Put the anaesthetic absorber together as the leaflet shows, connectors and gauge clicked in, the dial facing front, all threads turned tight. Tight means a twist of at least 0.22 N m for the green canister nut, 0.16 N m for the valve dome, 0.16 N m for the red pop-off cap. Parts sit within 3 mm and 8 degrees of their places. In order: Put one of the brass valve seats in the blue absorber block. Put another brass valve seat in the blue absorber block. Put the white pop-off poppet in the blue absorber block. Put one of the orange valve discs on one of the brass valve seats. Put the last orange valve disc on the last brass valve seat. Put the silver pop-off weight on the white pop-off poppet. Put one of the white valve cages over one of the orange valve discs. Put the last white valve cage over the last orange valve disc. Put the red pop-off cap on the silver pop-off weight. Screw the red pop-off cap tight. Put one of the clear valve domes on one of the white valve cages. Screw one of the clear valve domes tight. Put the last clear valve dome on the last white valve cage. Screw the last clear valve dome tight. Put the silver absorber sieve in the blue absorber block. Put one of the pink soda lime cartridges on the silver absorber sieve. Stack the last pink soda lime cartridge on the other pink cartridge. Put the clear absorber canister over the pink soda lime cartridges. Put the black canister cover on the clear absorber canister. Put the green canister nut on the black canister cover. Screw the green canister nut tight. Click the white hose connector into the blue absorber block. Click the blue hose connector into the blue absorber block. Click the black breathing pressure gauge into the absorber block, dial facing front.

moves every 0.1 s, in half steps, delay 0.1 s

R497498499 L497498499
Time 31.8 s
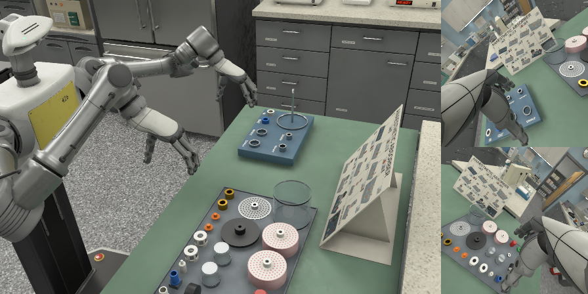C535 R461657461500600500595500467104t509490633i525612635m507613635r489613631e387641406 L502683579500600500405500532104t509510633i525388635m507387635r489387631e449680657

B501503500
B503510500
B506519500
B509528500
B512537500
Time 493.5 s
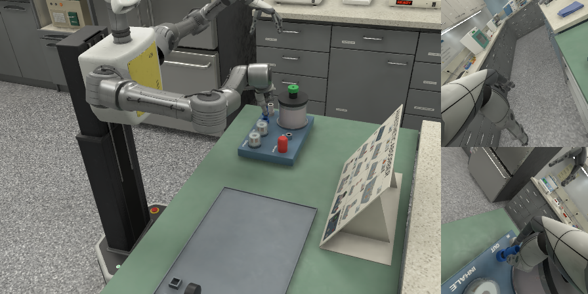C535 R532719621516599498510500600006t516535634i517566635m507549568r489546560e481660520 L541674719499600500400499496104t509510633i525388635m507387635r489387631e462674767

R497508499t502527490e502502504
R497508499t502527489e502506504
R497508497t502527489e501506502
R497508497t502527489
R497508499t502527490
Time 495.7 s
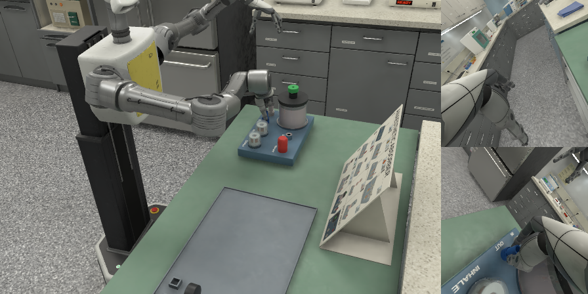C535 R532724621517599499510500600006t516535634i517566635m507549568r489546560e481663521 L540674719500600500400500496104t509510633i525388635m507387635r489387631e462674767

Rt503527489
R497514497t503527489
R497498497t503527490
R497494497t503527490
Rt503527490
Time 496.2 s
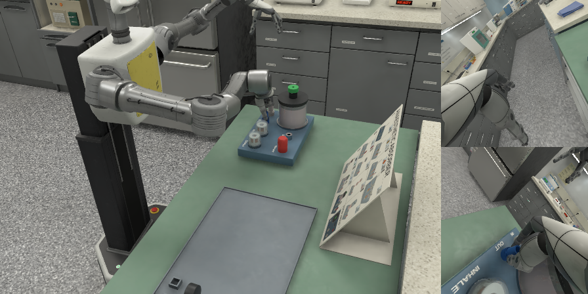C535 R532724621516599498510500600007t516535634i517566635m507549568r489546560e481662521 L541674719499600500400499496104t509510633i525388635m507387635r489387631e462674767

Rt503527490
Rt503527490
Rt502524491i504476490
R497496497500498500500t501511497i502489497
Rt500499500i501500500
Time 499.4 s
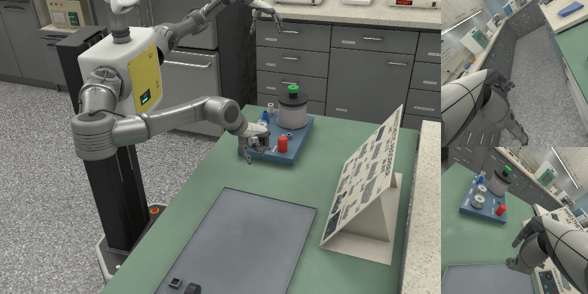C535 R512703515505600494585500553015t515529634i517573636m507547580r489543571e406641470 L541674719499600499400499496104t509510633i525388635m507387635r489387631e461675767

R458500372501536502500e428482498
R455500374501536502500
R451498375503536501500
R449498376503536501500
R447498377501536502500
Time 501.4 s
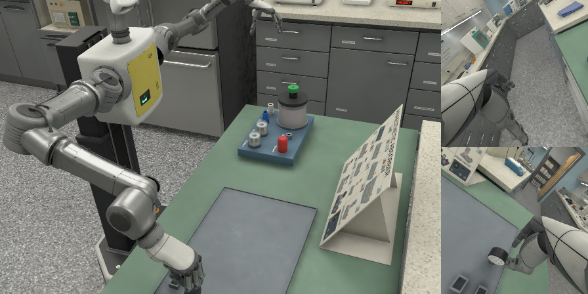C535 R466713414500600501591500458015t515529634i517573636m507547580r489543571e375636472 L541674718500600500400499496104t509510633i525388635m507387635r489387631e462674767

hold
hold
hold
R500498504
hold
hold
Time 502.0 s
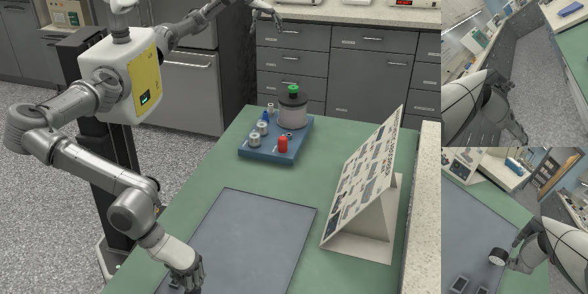C535 R467713415500600500591500458015t515529634i517573636m507547580r489543571e375636473 L541674718499600500400499496104t509510633i525388635m507387635r489387631e462674767

R499516509
R503536516
R502542514
R501538508e512506497
R500532504499500498500
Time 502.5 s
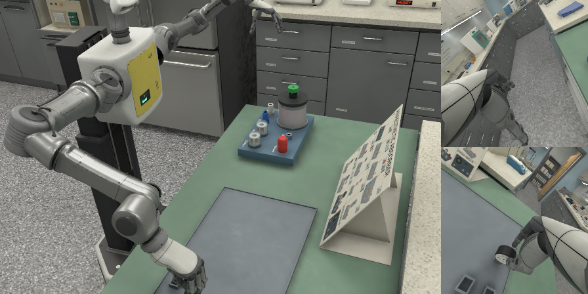C535 R467722417500600500591501458015t515529634i517573636m507547580r489543571e376637472 L541674718499600500400499496104t509510633i525388635m507387635r489387631e462674767

R499522503
R496512502
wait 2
Rt500501500i500498500
Rt501504500i500495500
Ri500495500
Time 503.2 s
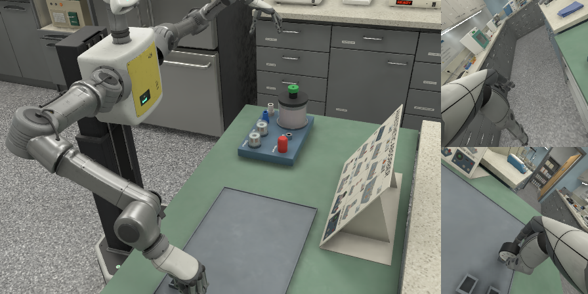C535 R467725417500600500591500458015t515529634i517572636m507547580r489543571e377638471 L541674719499600500400499496104t509510633i525388635m507387635r489387631e462674767

Rt501504501i500494500
Rt500499500i500498499
Rt501510497i502488496m500500499r500500499
Rt502521493i504479492m500500497r500500497
Rt503529489i505474489
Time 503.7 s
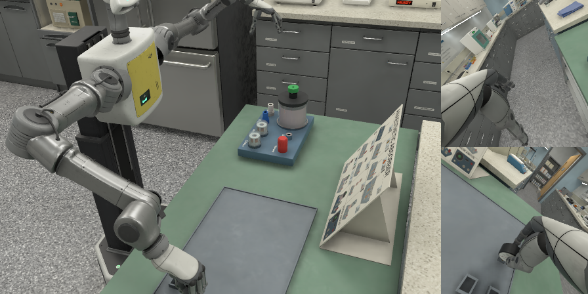C535 R467725417500600500591500458010t515531634i517567635m507547579r489543571e377638471 L541674719500600500400499496104t509510633i525388635m507387635r489387631e462674767

R499492503t503527490m500500496r500500497
R499466503t503526490i500474489m500500497r500500497
R502434506t503525491i490475489m500500497r500500497
R510410519i487475488m500500497r500500497
R520404537
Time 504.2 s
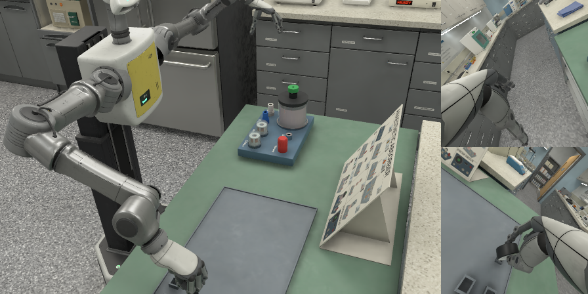C535 R468716418500600500590500457007t516534633i525567636m507547574r489543566e374634473 L541674718500600500400500496104t509510633i525388635m507387635r489387631e462674767

R533418558t506526490i502473488m500500497r500501497
R547440575
R554462586500498500500t506526490i502473489m500500497r500501497
R556482591t506525490i497472487m500501497r500501498
R557492593t507525490i498472488
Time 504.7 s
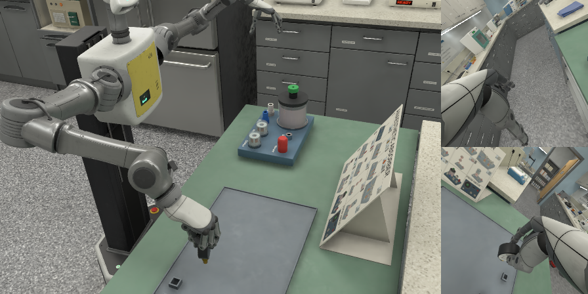C535 R480699436500600499591499458008t516534633i519567636m507547570r489545562e374632474 L541674719499600500400499496104t509510633i525388635m507387635r489387631e462674767

R558496595t507526490i504474489r500502499
R557498597t508526490i502473488m500501499
R555500598t508525490i499472487e550510490
R552498597t508525490
R552496597t508526490i504474489
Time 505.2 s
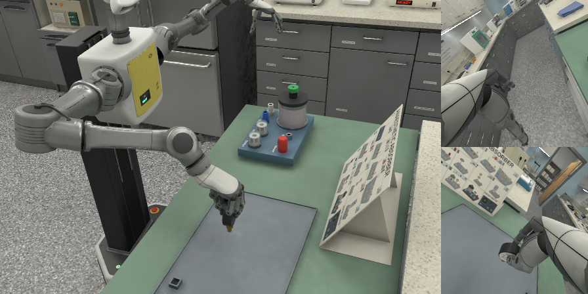C535 R496699462500600499591499458009t516533633i517567635m507549567r489547560e385636471 L541674719499600500400499496104t509510633i525388635m507387635r489387631e462674767

R551500598t508526490i504475490
R551500598t508526490
R549498599t508526490
R547498600t508526490
R547498600t508526490e586516507
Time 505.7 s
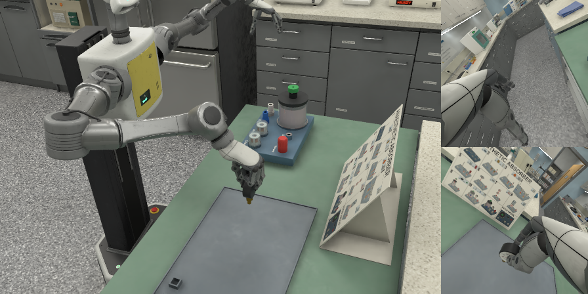C535 R511699489500600499591499458009t516533633i516567635m507549567r489547560e405642469 L541674719499600500400499496104t509510633i525388635m507387635r489387631e462674767

R545498600t508526490e593514515
R543498601t508526490e592518517
R542498599t508526490e595516525
R542498599t508526490e596512531
R540500603t508526490e597510539
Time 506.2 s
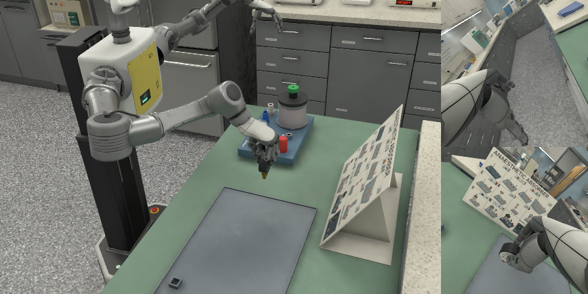C535 R524699517500600499591499458009t516533633i516567635m507549567r489547560e430645475 L541674719500600500400499496104t509510633i525388635m507387635r489387631e461674767

R538498604t508526490
R539496601t508526490
R537498602502500499500t508526490
R535498602t508526490e588508564
R532498601t508526490e581502568
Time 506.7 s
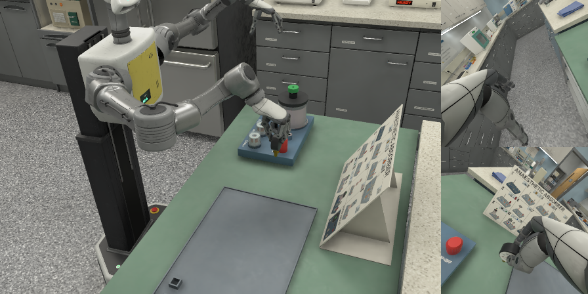C535 R536699546500600500591500458009t516533633i517567635m507549567r489547560e456648489 L541674719499600500400499496104t509510633i525388635m507387635r489387631e461674767

R533498603t508526490e581504577
R531500604t508526490e575504579
R531500604t508526490e571504585
R528508597t508526490e561510581
R524514587t508526490e549510575
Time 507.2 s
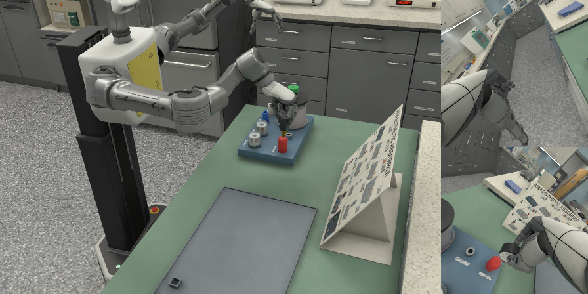C535 R546699574500600500591500458009t516533633i517567635m507549567r489547560e475649511 L541674719499600500400499496104t509510633i525388635m507387635r489387631e461674767

R519522570t508526490
R515528550t508526490
R507534527t508526490
R500532511t507526490
R497518503t507526490
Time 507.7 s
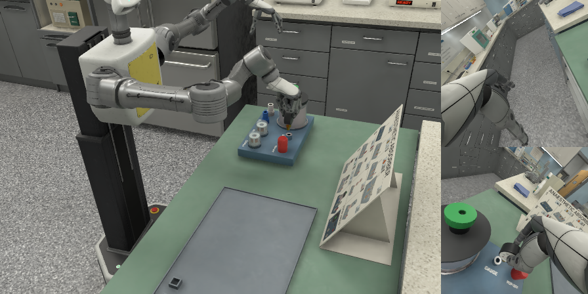C535 R551707589500600500591500458009t516533633i517567635m507549567r489547560e482654522 L541674719499600500400499496104t509510633i525388635m507387635r489387631e462675767

R497504499t507526490
Rt507526490
Rt507526490i504474489
Rt507526490
Rt507526490
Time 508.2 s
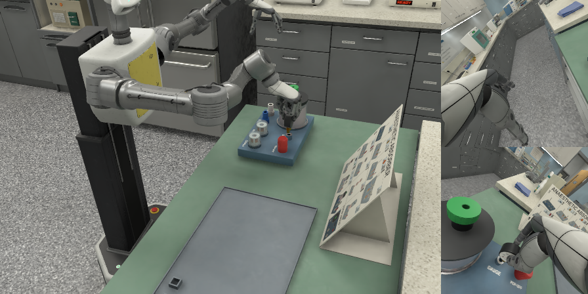C535 R551709590501600500591499458009t516533633i516567635m507549567r489547560e482655522 L541674719499600500400499496104t509510633i525388635m507387635r489387631e462675767

R497498497t507526490
R496498495t507526490
Rt507526490
Rt507526490
Rt507526490
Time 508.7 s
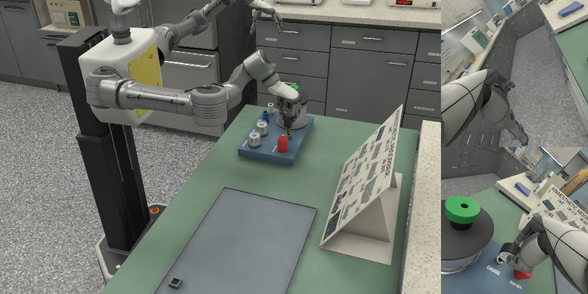C535 R550709589501600500591499458009t516533633i517567635m507549567r489547560e482655521 L541674719499600500400499496104t509510633i525388635m507387635r489387631e462675767

Rt507526490
R497500499t507526490
R500502500500502500500t507526490
R500506500t507526490
R497508499t507526490
R497508499t507526490
R497506499t507526490
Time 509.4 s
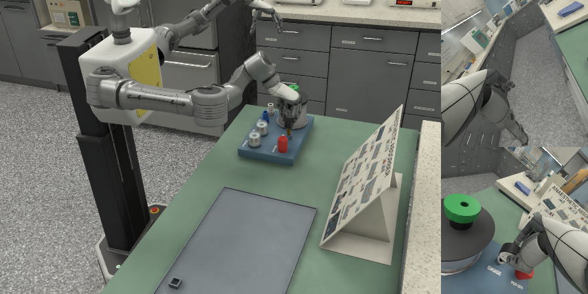C535 R551711589500600500590500457009t516533633i517567635m507549567r489547560e482656522 L541674719499600500400499496104t509510633i525388635m507387635r489387631e462675767

R497506499t507526490
R497510499t507526490
R497514499t507526490
R497498497t507526490
Rt507525491
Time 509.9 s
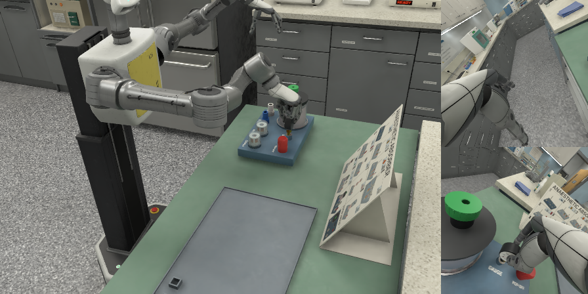C535 R551712590501600500590499457008t516534633i517567635m507549567r489547560e482657522 L541674719500600500400500496104t509510633i525388635m507387635r489387631e462675767

Rt507525490
Rt507526490
Rt507526490
Rt507526490
R497502499t507526490
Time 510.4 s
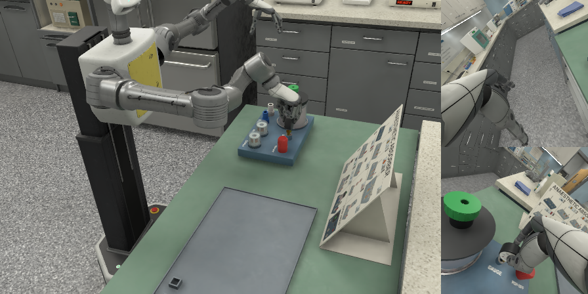C535 R551711589501600500590499457009t516534633i517567635m507549567r489547560e482657522 L541674719499600500400499496104t509510633i525388635m507387635r489387631e462675767

R497510499t507526490
R497518499t507526490
R497524497t507525491
R497528497t502525491i504473489
Rt502524491
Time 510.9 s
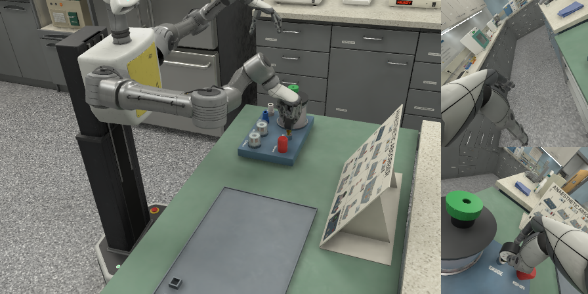C535 R551712590502600500590498457008t516535633i521568635m507549567r489547560e482658522 L540674719500600499400500496104t509510633i525388635m507387635r489387631e462674767

R498516494t502524491
R497492493t502523492i488478491
R498482494t502524491
R496480500t502524491i489477490
Rt502524491i500472488
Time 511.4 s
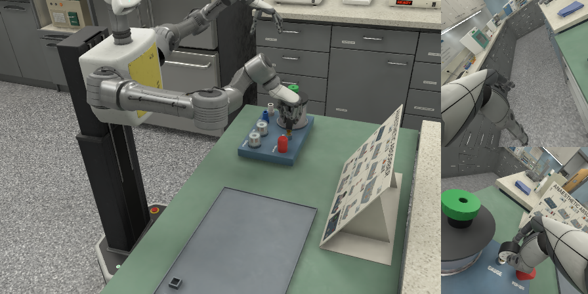C535 R551712589501600500590500457009t516534633i517568636m507549567r489547560e482657522 L541674719499600500400499496104t509510633i525388635m507387635r489387631e462675767

Rt501524491i505470487
Rt500524491
Rt499525491
Rt498525490i504472487
R497492499t497526490
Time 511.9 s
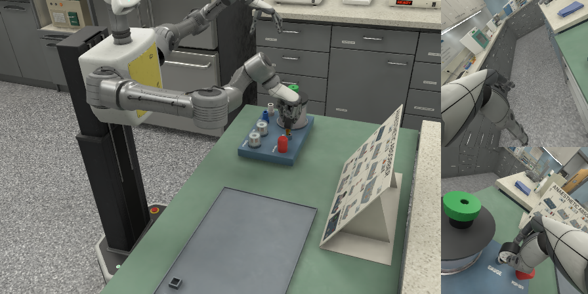C535 R551711589500600500590500457009t516532634i518566635m507549567r489547560e482657522 L541674719499600500400499496104t509510633i525388635m507387635r489387631e462675767

R497486499t496526490
Rt495527490i505473488
Rt494528490
Rt493528490
Rt492528489
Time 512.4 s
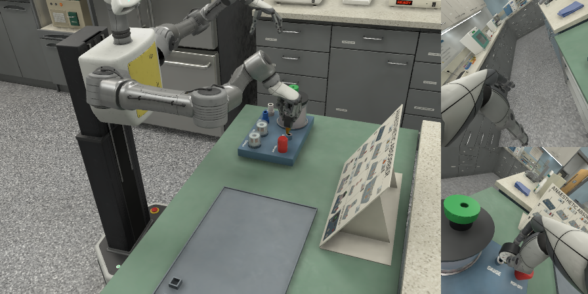C535 R551710589500600500590500457010t515531634i518565635m507549567r489547560e482656522 L541674719499600500400499496104t509510633i525388635m507387635r489387631e462675767

Rt491528489i503474488
R496498502492500497500t491528489
R496498502485502496500t491527489
R496502502490502496500t491527490i499476490
R497506499t491527490i499477490
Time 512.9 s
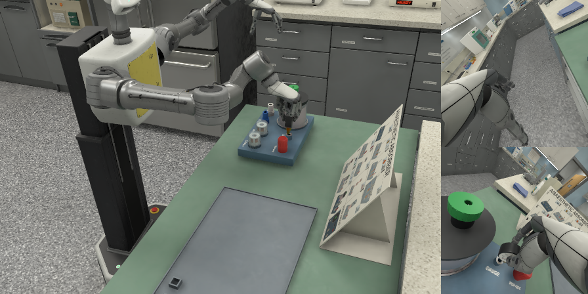C535 R551710589503600493590494457009t516532633i520565635m507549567r489547560e483655525 L541674719499600500400499496104t509510633i525388635m507387635r489387631e462675767

R497510497t491527490i501475489
R497510497t491527490i505472488
R497508499t491527490i496478491e503500503
R498508501t491527490i491486494
R497498499t491527489i500476489
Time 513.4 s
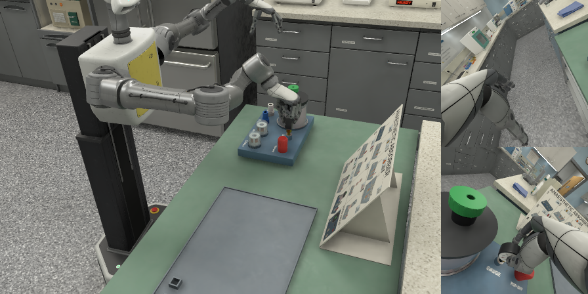C535 R551712590503600493590494457009t516532633i518566635m507549567r489547560e483656525 L541674719500600500400500496104t509510633i525388635m507387635r489387631e462674767

Rt491526490i504472488
Rt491525490i502472487
Rt491525490i501473488
Rt491526490
Rt491527490i500475489
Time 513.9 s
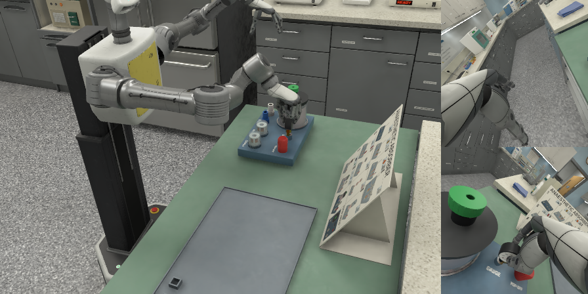C535 R551712589503600493590494457009t516532633i521565635m507549567r489547560e483656525 L541674719499600500400499496104t509510633i525388635m507387635r489387631e462674767

R496500500t491527490
R497506499t491527490i496479491
R497512499t491527490i486493497
R497516499t491526490i488489496
R497514497t491525490i498476489
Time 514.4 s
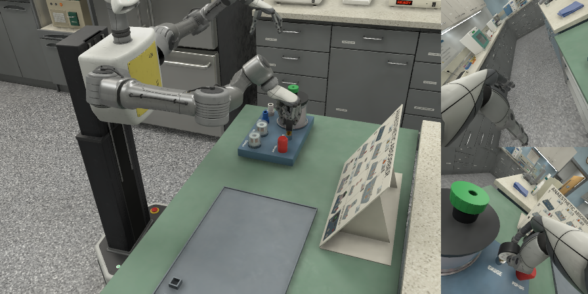C535 R551715590503600493590494457008t516535632i520569636m507549567r489547560e483658525 L541674719499600500400499496104t509510633i525388635m507387635r489387631e462674767

R497510497t490522491i501468486
R497506497t490521492i500469487
R497490499t491523491i496474489
R498478501t491526490i499474489
R496478502t491528490i501473489
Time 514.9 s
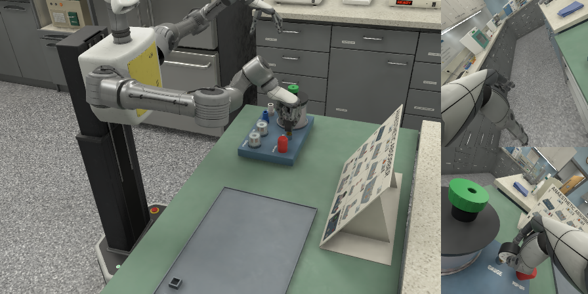C535 R551713589503600493590494457009t516532633i521565635m507549567r489547560e483657525 L541674719499600500400499496104t509510633i525388635m507387635r489387631e462674767

Rt492528490i501474489
Rt492528490
R498498496t492528490i502473488
Rt491529489i505472487
R497498499t491529489
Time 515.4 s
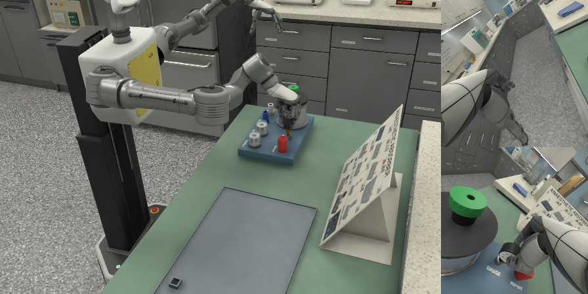C535 R551712589503600493590494457010t515531633i517565635m507549567r489547560e483656525 L541674719499600500400499496104t509510633i525388635m507387635r489387631e462674767

R497494499t491529489
R497488499t492529489i503474488
R497488499t492529489i502474488
Rt491529489i503473488
Rt491529489i505472487
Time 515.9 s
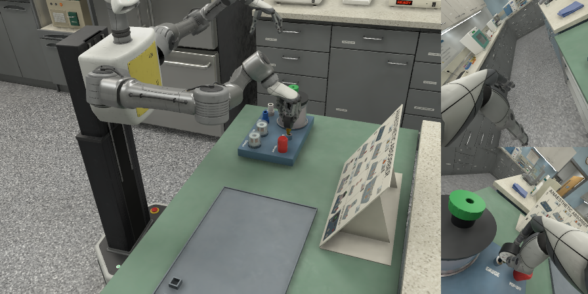C535 R551711589503600493590494457010t515531633i518565635m507549567r489547560e483656525 L541674719499600500400499496104t509510633i525388635m507387635r489387631e462674767

Rt492529489i504473487
Rt492529489i502474488
R497498497500502500500t492529489
R496498495500504500500t491529489i503473488
R496502495500504500500t491529489i505472487
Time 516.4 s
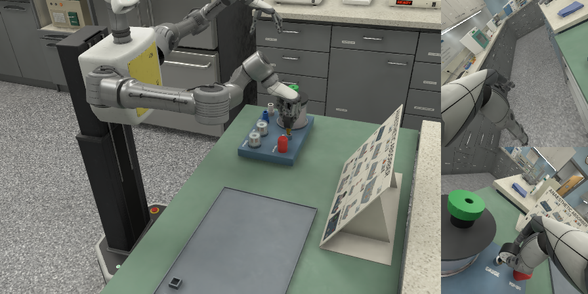C535 R551711589503600493589494455010t515531633i518565635m507549567r489547560e483656525 L541674719499600500400499496104t509510633i525388635m507387635r489387631e462674767

R497506497t491529489i504473487
R497508499t492529489i502474488
R497508499t492529489
R497498499t492529489
Rt492528489
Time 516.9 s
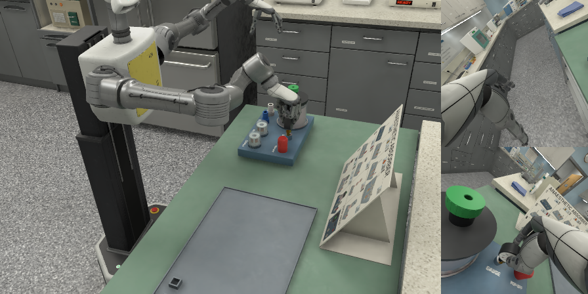C535 R551712589503600493589494455010t515531633i518565635m507549567r489547560e483657525 L541674719500600500400499496104t509510633i525388635m507387635r489387631e462674767

Rt491529489
Rt491529489
Rt492529489
Rt492529489
Rt492529489
R497502499t492529489
R497510499t492529489
R497518497t491529489
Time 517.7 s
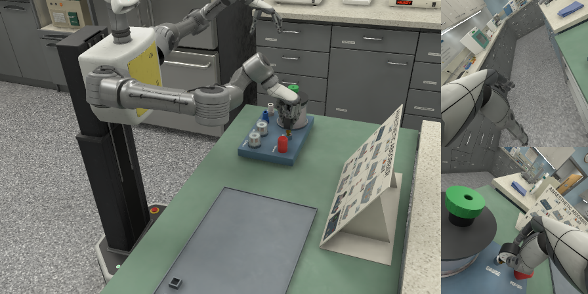C535 R551712589503600493589494455010t515531633i518565635m507549567r489547560e484657525 L541674719499600500400499496104t509510633i525388635m507387635r489387631e462674767

R497524497t491528490
R498526496t491528490
Rt503529491
R497514493t503529491
R497500493t503529491
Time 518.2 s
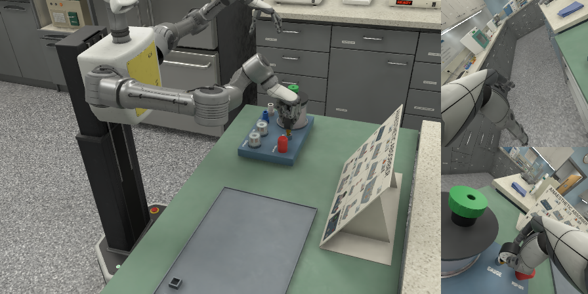C535 R551713590503600493589494455010t515531633i518565635m507549567r489547560e484658525 L541674719500600500400500496104t509510633i525388635m507387635r489387631e462674767

R498494494t503529490
R497496497t503529490
Rt503529490
Rt503529490
Rt503529490
